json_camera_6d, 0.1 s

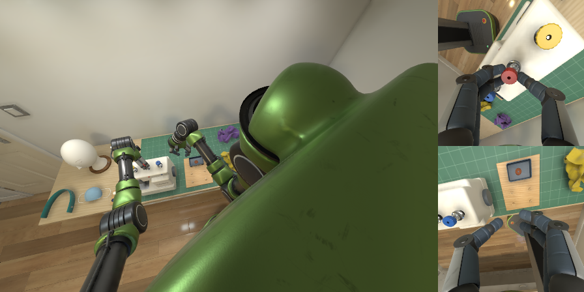R -213 44 843, 0 53 85, 99 -11 7, 27, tips 0 -22 145, 12 22 147, -12 22 146. L -440 109 861, 18 64 74, -70 -45 56, 17, tips 0 17 144, 12 -17 146, -12 -17 146. Base. Camera 1832, 0 -53 -85
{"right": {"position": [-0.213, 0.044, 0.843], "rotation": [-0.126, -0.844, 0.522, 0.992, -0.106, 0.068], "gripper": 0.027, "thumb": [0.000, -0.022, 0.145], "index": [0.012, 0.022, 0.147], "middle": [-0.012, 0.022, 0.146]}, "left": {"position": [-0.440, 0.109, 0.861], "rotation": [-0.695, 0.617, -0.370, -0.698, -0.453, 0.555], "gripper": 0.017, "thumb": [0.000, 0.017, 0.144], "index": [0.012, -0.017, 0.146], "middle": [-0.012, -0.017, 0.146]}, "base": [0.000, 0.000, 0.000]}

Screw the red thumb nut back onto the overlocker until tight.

{"right": {"position": [-0.213, 0.043, 0.843], "rotation": [-0.126, -0.844, 0.522, 0.992, -0.106, 0.068], "gripper": 0.027, "thumb": [0.000, -0.022, 0.145], "index": [0.012, 0.022, 0.147], "middle": [-0.012, 0.022, 0.146]}, "left": {"position": [-0.440, 0.109, 0.861], "rotation": [-0.694, 0.618, -0.371, -0.698, -0.450, 0.557], "gripper": 0.001, "thumb": [0.000, 0.008, 0.141], "index": [0.012, -0.008, 0.142], "middle": [-0.012, -0.008, 0.143]}, "base": [0.000, 0.000, 0.000]}
